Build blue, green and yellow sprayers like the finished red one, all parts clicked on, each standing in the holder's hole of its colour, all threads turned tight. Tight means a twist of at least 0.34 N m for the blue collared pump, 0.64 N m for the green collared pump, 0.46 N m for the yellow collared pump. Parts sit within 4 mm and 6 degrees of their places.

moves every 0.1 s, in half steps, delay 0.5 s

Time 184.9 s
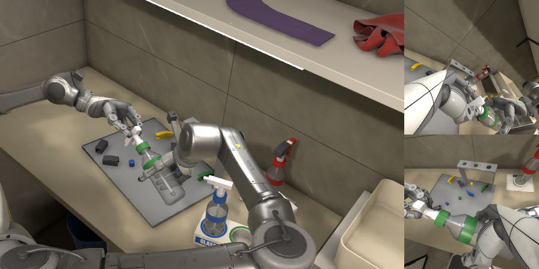C539 R488697442424565497552563558061t512512634i525589635m507589635r489590631e546645347 L473683469560525424428475435010t516465634i526438635m504439635r489453560e344699494

Rt501504500i500496500m500496500r500496500 L497496495450474566500t499468486m498516492
R499498498t501507500i500492500m500493500r500493500 L497496495451476562500t499468486
Rt502510500i500490500m500490500r500490500 L499496496459482552500t499468486
Rt501507500 L499496496471488538500t499468486e547490511
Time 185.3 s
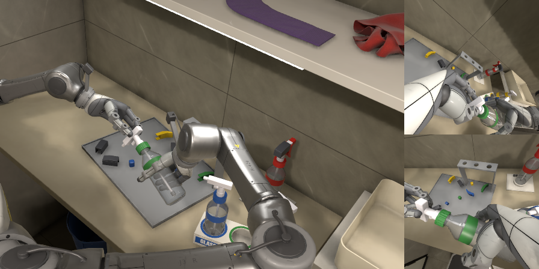C539 R488697441425566497552563558061t512512634i525589635m507589635r489590631e546645347 L473683469561524425445445437010t516465634i526438635m507439635r489453560e348690500

Rt500503500i500496500m500495500r500495500 L499496496483494521500t499468486
Rt500502500i500496500m500495500r500495500 Lt499468486
R499498498t500502500i500496500m500495500r500495500 L499498498500500502500t499468486
Rt500503500i500496500m500495500r500495500 Lt499468486
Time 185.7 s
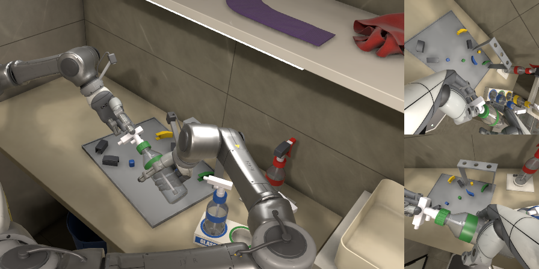C539 R488697441424565497552563558054t513516634i525585635m507586635r489586631e546645347 L472683468564526428490409459010t516465634i526438635m508439635r489453560e359679507

Rt501504500i500501500m500495500r500495500 L500498498t499468486
Rm500495500r500495500 Lt499468486
Rt501504500m500495500r500495500 Lt499468486
Rt501504500i500501500m500495500r500495500 Lt499468486
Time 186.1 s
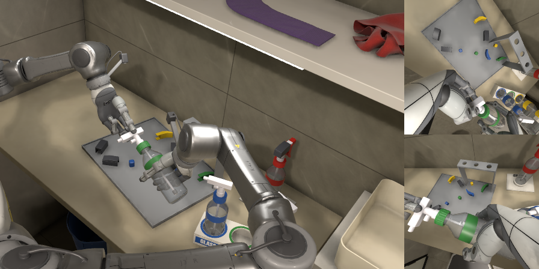C539 R488697442424565497552563558039t514522634i525578635m507577635r489578631e546645347 L472683468563527428510404473010t516465634i526438635m507439635r489453560e364677508

Rm500495500r500501500 Lt499468486
Rt500499500m500495500r500501500 Lt499468486
Rm500495500 Lt499468486
Rt501512498i500494499m500497499r500498499 Lt499468486
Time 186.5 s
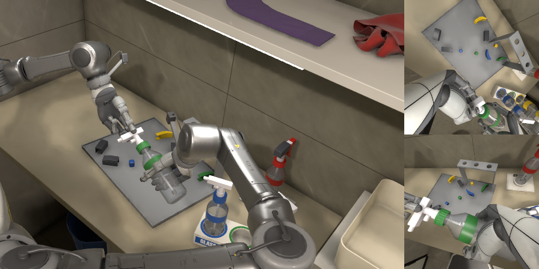C539 R488697442424565497552563558032t515526634i525577635m507571635r489572631e546645347 L472683468563528427510404473010t516465634i526438635m507438635r489453560e365677508

Rt504535487i499481495m499492495r500495499 Lt499468486
Rt507552473i497471490m499486492r500493498 Lt499468486
Rt507550471i497471489m499483491r500492497 L499498496506502491500t499468486
Rt506546474m500485493r500491497 L499498496517508479500t499468486
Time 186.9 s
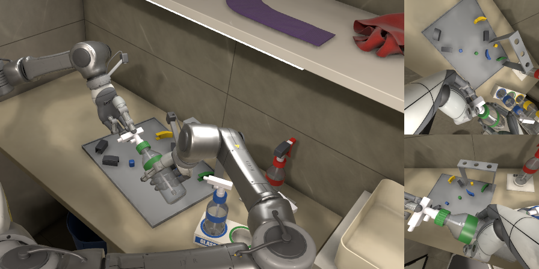C539 R488697442424565497552563558027t515528634i525578635m507565636r489571631e546645347 L472683468563528427510404472010t516465634i526438635m507439635r489453560e365677508

Rt505544475i498474491 L499498496526512469500t499468487
Rt505545475i498475491m499487494r500494499 L499498496529514464500t499468486
Rt506546474 L499498498529514462500t499468486
Rt506546474 L500500498529514462500t499468486
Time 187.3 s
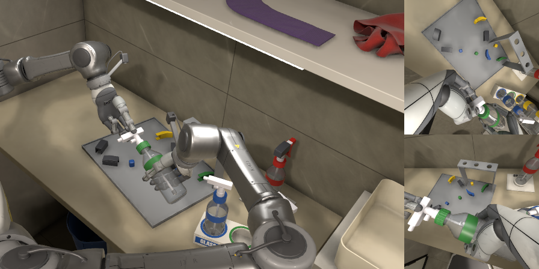C539 R487697442425566497552562558015t516536631i524572633m506562633r489569631e546645347 L472683468563528428510404473010t516464634i526438635m507439635r489453560e365677508

Rt505546474m500488495 L500498498529514466500t499468486
Rt505546474 L499498496526512469500t499468486
Rt505546474 L499498496518508477500t499468486i497517493
Rt505546474 Lt499468487m498514493
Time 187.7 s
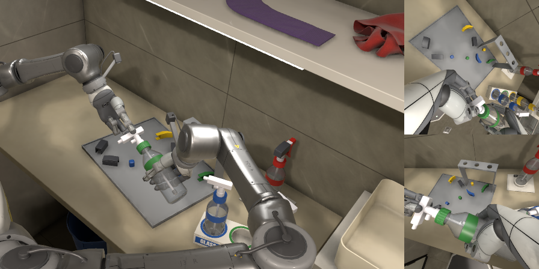C539 R487697441425566497552562559014t516535631i524570633m507561633r489567630e546645347 L472683468563527427489410458010t516464634i526438635m507439635r489453560e359680507

Rt505546474r500493498 Lt499468487
Rt505546474 Lt499468487m499514493
Rt505546474 Lt498469486i497519492
Rt505546474 L499498496506504491500t498469486
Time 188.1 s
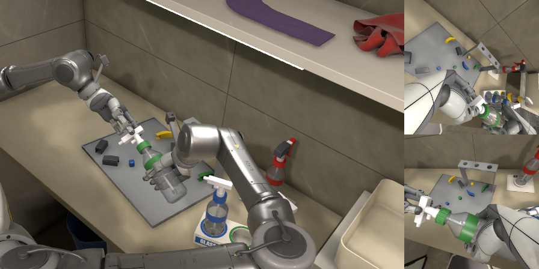C539 R488697442425566497552562559014t516535631i524570632m506561632r489567630e546645347 L473683469562526426465425444010t516464634i525436636m507439635r489453560e353684504

Rt504546474r500494499 L499498496512508484500t498469486
Rt504546474 L499498496518510477500t498469486
Rt504546474 L501498496523510472500t498469487
Rt504546475i498476492r500493498 L501498496523510472500t498469487
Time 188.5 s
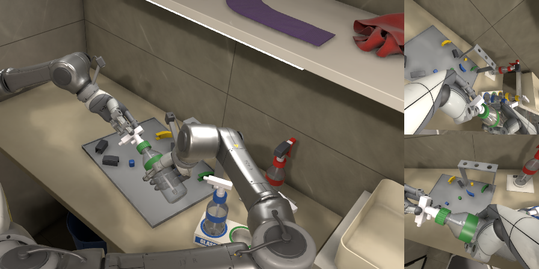C539 R488697442425566497553562559014t516535631i524570632m506561632r489567629e546645347 L473683469562526426461428442010t516464634i525436636m505440635r489453560e352685503

Rt504546475m500489496 L499498496518510477500t497469487i498521492
Rt504545475 L499498496512506484500t497469487m500513494
Rt504545475m500491497 Lt497469487
Rt503545475 Lt497469486i498522491
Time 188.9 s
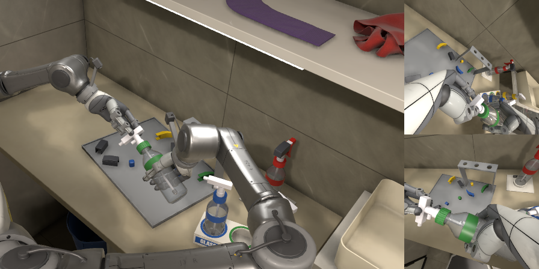C539 R488697441425566498553561559014t516535631i524570632m506560632r489567630e546645347 L473683469562525425453436440010t516464634i524435636m505440635r489453560e350688502

Rt503545475 Lt497469487
Rt503545475m499491496 Lt496469487
Rt503545475 L499500496506504491500t496469487i498520492
Rt503545475 L499500496512508484500t496469487
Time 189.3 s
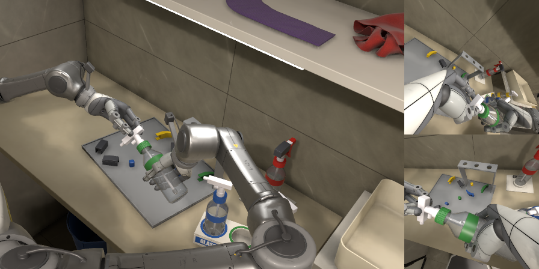C539 R487698441426567498553561559012t516536631i526569633m507559632r489566629e546644347 L473682469561525425442450436010t516464634i524434636m505440635r489453560e347692499

Rt503545475 L499500496515508481500t496469486
Rt503545475 L499498496514506483500t496469487
Rt503545475 L499498496511506486500t496469487
Rt503545475 Lt495470487
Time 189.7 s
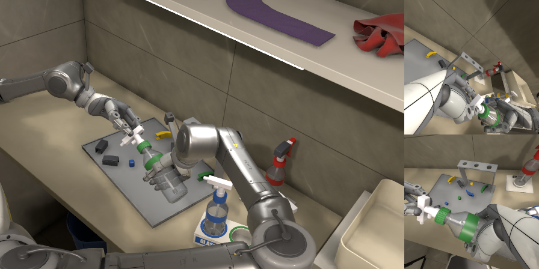C539 R488698441426567498553561559012t516536631i526569632m507559633r489566629e546644347 L473682469562525425442451435010t516464634i525434636m505440635r489453560e347692499

Rt503545475 Lt495470487m501512494
Rt503544475m500493497 Lt495470487
Rt502543477i496478492 Lt495470487
Rt500522492i498489497m500497499r500497499 Lt494473489i498519493m499511495
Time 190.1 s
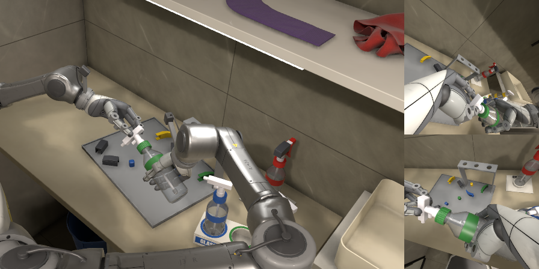C539 R488698441426567498553561559012t516536631i526569633m506559632r489566629e546644347 L473683469561525425435461434010t516464634i525434636m505440635r489453560e346695497

Rt500499500i500500501m499500500r500501500 Lt493475490i499518493m499510495
Ri501501500m500501500 Lt493477491i499517494m499509495
Rr500501500 Lt492478492i499516495m500509496
Rt500502499i500502500m500502500 Lt492479492i497513495
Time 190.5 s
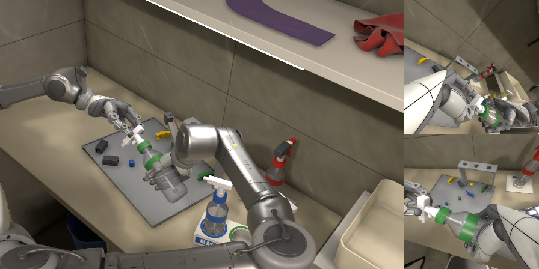C539 R488698442426567498554561559011t517536631i526569632m506558632r489566629e546644347 L473683469561525425434463434011t516464634i525434636m507440635r489453560e345696496

Rt500502499i500502500m500503500r500501500 Lt493479492i497512496m500509496
Rt500498500i500506501m500507501r500506501 Lt493479492i497511496
Rt498490502i500512502m500515503r500513502 Lt493479492
Rt497484502i499516502m500521502r500519501 Lt493479492
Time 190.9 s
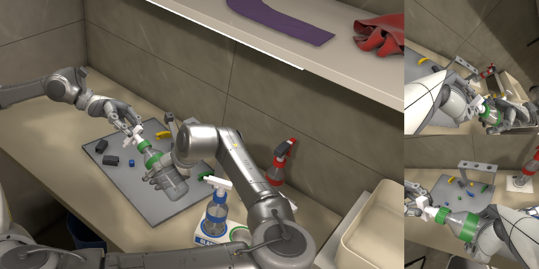C539 R487697442426567498553561559015t516532632i526569633m506558632r489568629e546644347 L473683469561525425434464434010t516464634i527436636m506439636r489453560e345696496

Rt497482502i499516502m500521502r500517501 Lt493479492
Rt498486501i499515501m500517501r500512500 Lt493478492m499508496
Rt498490500i499513500m500513500r500509500 Lt493478492i498509496
Ri499507500m500508500 Lt493479493
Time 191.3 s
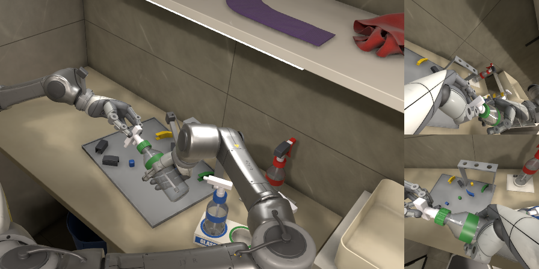C539 R488697442425566497552562558020t516531631i526572633m507562632r489570629e546645347 L473683469561525424433465435011t516465634i526437635m507439636r489453560e345696496

Ri500502500 Lt493479493m499508497
Rt500499500i500499500 Lt493479493i499510497
Ri500498500 Lt493479493
R509490498i500497500 Lt493479493
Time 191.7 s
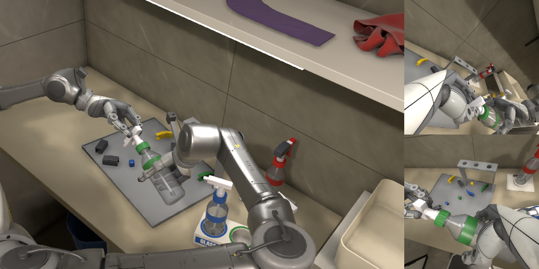C539 R488697442424566497552562558061t512512634i525592636m507586635r489590631e546645347 L473683469561525424433466435011t516466634i526438635m507439635r489453560e345696496

R525476498i500497500 Lt493479493i498509497
R544460498 Lt493478492
R558448499 Lt493479492
R562442500 Lt493479492i498509496
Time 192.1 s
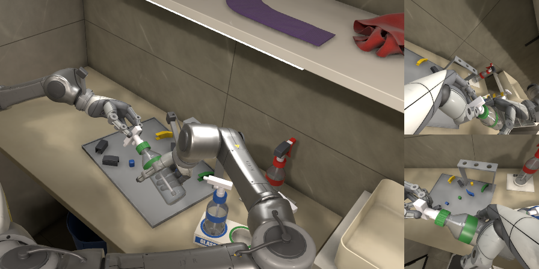C539 R488697442424565497552563558073t511507634i525598635m507594635r489596631e546645347 L473683469561525424433466435011t516466634i526438635m507439635r489453560e345696496

R556444499 Lt493479492
R540438489e499466485 Lt493479492
R519426472e500456475 Lt493479493
R489422452500502498500e500460465 Lt493479493
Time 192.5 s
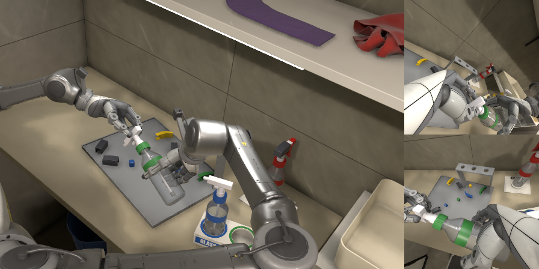C539 R493693442424565497552563558072t511507634i525595635m507594635r489596631e546643345 L473683469561525424433466435011t516466634i526438636m507439635r489453560e345696496

R463428436501502496500e498458456 Lt493479493
R447446426501502496500 L498500483497502497500t493479493
R438464422499502496500 L498500463491504496500t493479493
R433484419499500496500 L508498438489508493500t493479493
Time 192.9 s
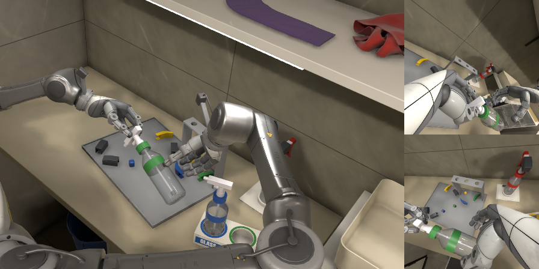C539 R504681441424565497552563558072t511507634i525595635m507594635r489596631e547638342 L473683469561525424433466435011t516465634i526438635m507439635r489453560e345697496

R429498418499500494500 L527492418494512492500t493479493
R433512419499502494500 L547486410502516492500t493479493e583528503
R438522424499502494500 L563480416512516494500t493479493e608514511
R451526437 L575476425519516496500t493479493
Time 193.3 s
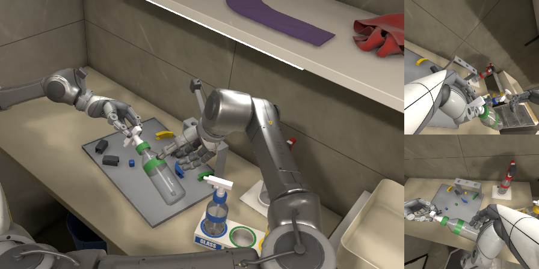C539 R499667430426567499555561558072t511507634i525595635m507594635r489596631e546628331 L473683468560524424432466435011t516466634i526438635m507439635r489453560e345697495

R469524458499500498500 L582474431523516497500t493479493
R483516476 L587472436527518498500t493479493
R492506490 L589472443533518501500t493479492
L592472447536516502500t493479492
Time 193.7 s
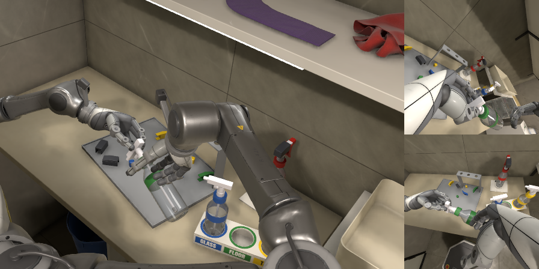C539 R484666413429571501559558557072t511507634i525595635m507594635r489596631e545623321 L478681452555518418425467443011t516465634i526438635m507439635r489453560e355703494

L596470450540516503500t493479492
L599472455544518504500t493479493i498510497e640418487
L602474460548518505500t493479493
L602478466552518508500t493479492
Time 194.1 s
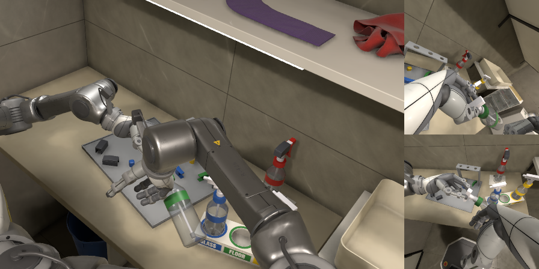C539 R477671404431573501561557556072t511507634i525595635m507594635r489596631e544623316 L494677437545530416418477448011t516465634i526438635m507439635r489453560e382700498

L605480473555520509500t493479492
L601486482561522510500t493479492
L594494491563520513500t493479493
L583502505564520515500t493480493m500509496
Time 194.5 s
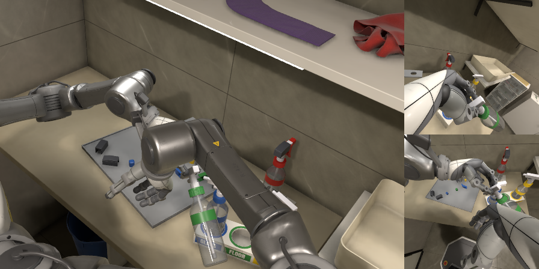C539 R477671403431572500560557556072t511507634i525595635m507594635r489596631e544623316 L514673427532554422411489455011t516465634i526438635m507439635r489453560e412684498

L571508514564518515500t493480493
L552512522555516513500t493479493
L532512522539510509500t493479493e536470451
L514508520523506505500t493479493e523484470
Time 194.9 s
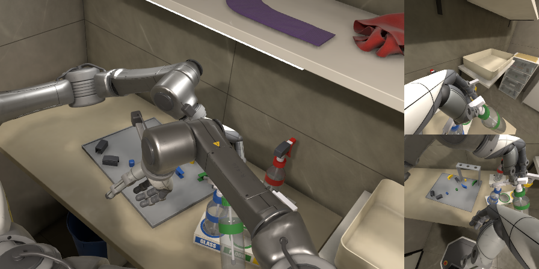C539 R477671403431572500560557556072t511507634i525595635m507594635r489596631e544623316 L536671421517582446406498467011t516465634i527438636m507438636r489453560e438661489

Lt494479493e509496488
Re498498500 L497496505504500499500t494479493
Lt494479493
L498494500t494479493
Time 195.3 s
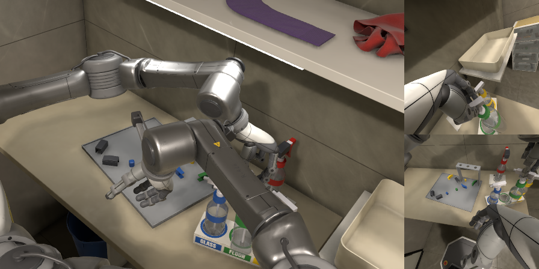C539 R477671403431572500560557556072t511507634i525595635m507594635r489596631e544623316 L551674424501599485402498481011t516465634i527438636m507438636r489453560e454643474

Lt494479493
Lt494479493
Lt494479493
Lt494479493
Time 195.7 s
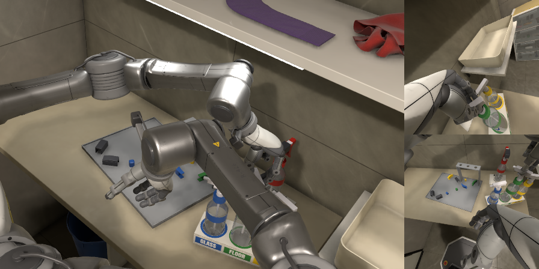C539 R477671403431572500560557556072t511507634i525595635m507594635r489596631e544622316 L553676427498600495401497483011t516465634i527438636m508438636r489453560e456641471

R493500503 L493496503t494479493
R493500504 Lt494479493i497510496
Lt494479493
L496498501t494479493
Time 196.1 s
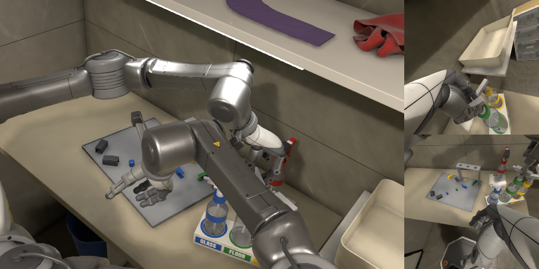C539 R477671403431572501560557556072t511507634i525595635m507594635r489596631e544622316 L553676427498600496401498483011t516465634i527438636m508438636r489453560e456640470

Lt494479493
Lt494479493
Lt494479493
L496498501502500499500t494479493
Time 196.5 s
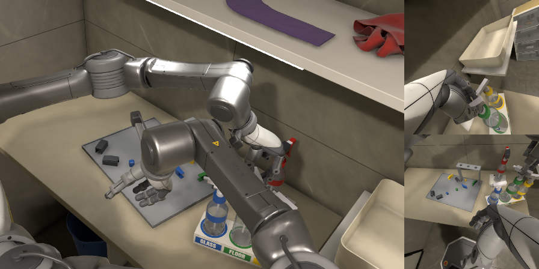C539 R477671404431572501560557556072t511507634i525595635m507594635r489596631e544622317 L553675427499600496402498483011t516465634i526438636m508438636r489453560e456640471

L496504499505500495500t494479493
L496506499508500494500t494479493
Lt494479492
L496498499t494479492
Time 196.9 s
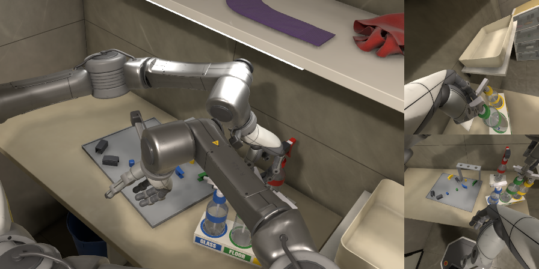C539 R477671404431572501560557556072t511507634i525595635m507594635r489596631e544622317 L553676427499600496402498483011t516465634i526438635m508438636r489453560e456640471

Lt494479492
Lt494480493
Lt494480493
Lt494480493m499510495
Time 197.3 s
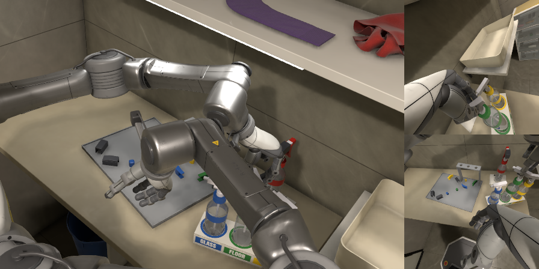C539 R477671404431572501560557556072t511507634i525595635m507594635r489596631e544622317 L553677427501600500401501483011t516465634i526438635m508438636r489453560e455641472

Lt494480493
Lt494480493
L496498501500500498500t494480493
L496498501503500497500t495480493
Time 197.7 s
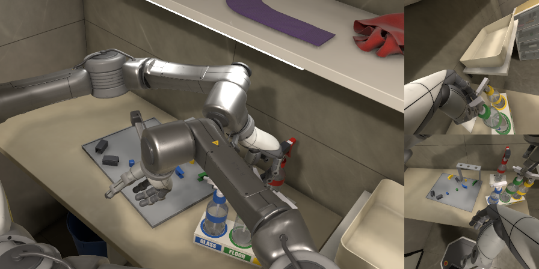C539 R477671404431572501560557556072t511507634i525595635m507594635r489596631e544622317 L553677427502600500401501483011t516465634i526438636m508438636r489453560e455640472

Lt495480493
Lt495480493
Lt495480493
Lt495480493
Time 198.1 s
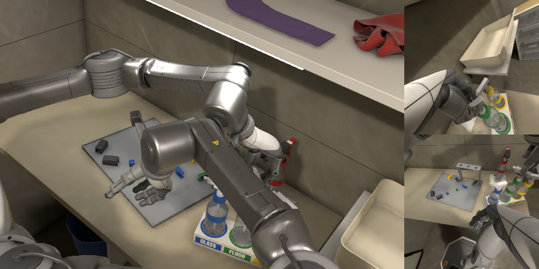C539 R477671404431572501560557556072t511507634i525595635m507594635r489596631e544622317 L553677427502600500401502483011t516465634i526438635m508439636r489453560e455640472

Lt495480493
Lt495480493
Lt495480493
L496498499498500500500t495480493
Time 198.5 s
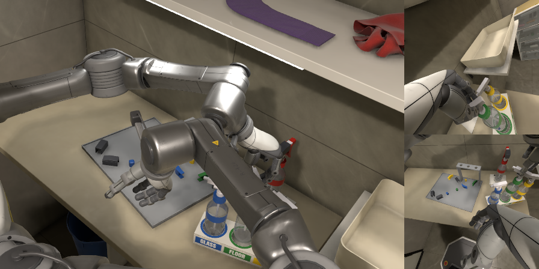C539 R477671404431572501560557556072t511507634i525595635m507594635r489596631e544622317 L553677427503600501402503483011t516465634i526438635m508439636r489453560e455640472

Lt495480493
L496496499t495480493
Lt495480493
Lt495480493
Lt495480493
Lt495480493
Lt495480493
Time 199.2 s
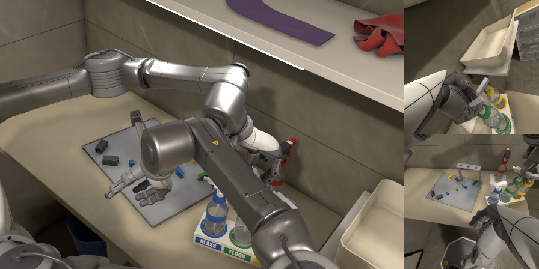C539 R477671404431572501560557556072t511507634i525595635m507594635r489596631e544622317 L553677427503600500402503483011t516465634i526438635m508439636r489453560e455641472

Lt495480493
Lt495480493
L498502500498500501500t495480493
L498504501t495480493
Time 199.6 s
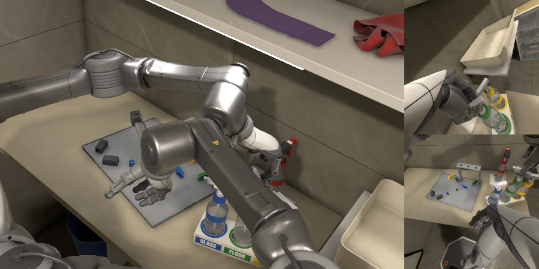C539 R477671404431572501560557556072t511507634i525595635m507594635r489596631e544622317 L553677427503600500402503483011t516465634i526438635m508439636r489453560e455640472

L498506501t495480493
L496508501t495480493
L496510499t495480493
L496506499t495480493
Lt495480493
L496498501t495480493
L496498501t495480493
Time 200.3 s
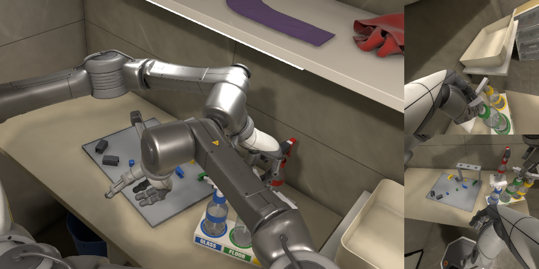C539 R477671404431572501560557556072t511507634i525595635m507594635r489596631e544622317 L553678427502600499401502483011t516465634i526438635m508439636r489453560e455641472

Lt495480493
L496500499t495480493
L496510499t495480493
L496520501t495480493
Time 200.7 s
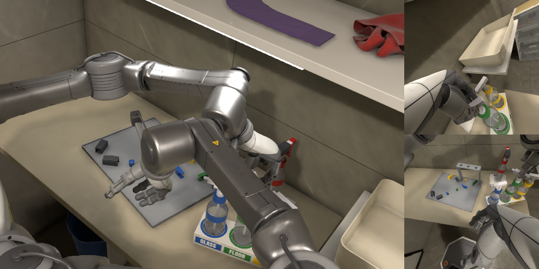C539 R477671404431572501560557556072t511507634i525595635m507594635r489596631e544622317 L553680427502600499402502483011t516465634i526438635m508439636r489453560e455642472

L496528501t495480493
L498530501t495480493
L498524500t495480493
L496516499t495480493e503522495
Lt495480493e500516498
R496498499 L496500501t495480493
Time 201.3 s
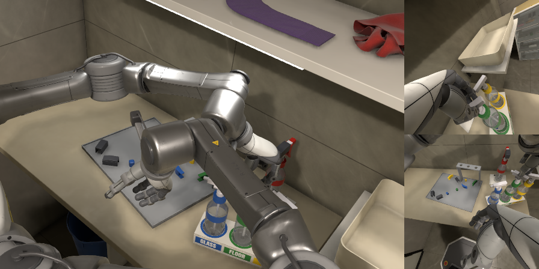C539 R477671404431572501560557556072t511507634i525595635m507594635r489596631e544622317 L553682427502600499402502483011t516465634i526438635m508439636r489453560e455644472

Lt495480493i499509496
Lt495480493
Lt497487496i499506498m499507497
Lt499497499i499502500m500502499
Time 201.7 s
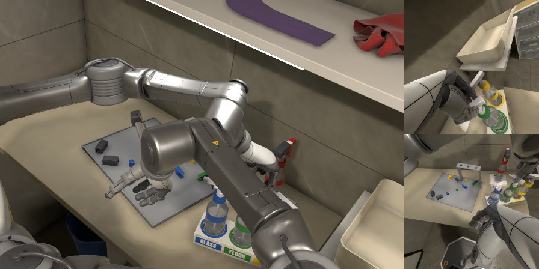C539 R477671404431572501560557556072t511507634i525595635m507594635r489596631e544622317 L553688427502600499401502483011t516465634i526438635m508439636r489453560e455647472

Lt500501500i499500500m500499500
Li499499500
Lt500501500m500499500
Li500499500m500499500
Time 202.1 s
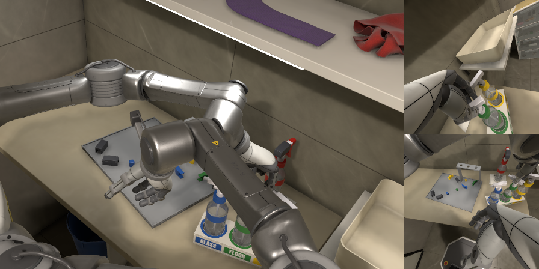C539 R477671404431572501560557556072t511507634i525595635m507594635r489596631e544622317 L553688427502600499402502483011t516465634i526438635m508439636r489453560e455648472

Lt500503500i500496500m500496500
Lt499507500i500492500m500490500r500502504
Lt499507500i500491500m499490500r500503507
Lt499504500r500503507
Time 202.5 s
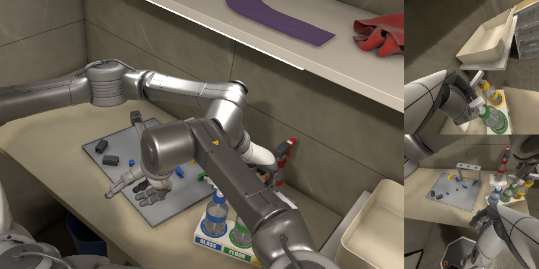C539 R477671404431572501560557556072t511507634i525595635m507594635r489596631e544622317 L553688427502600499402502483014t516467634i526436636m508437636r489453560e455648472

Lt500499500r500501506
Lr500500504
L496492499r500500503
L496470499
L496450501
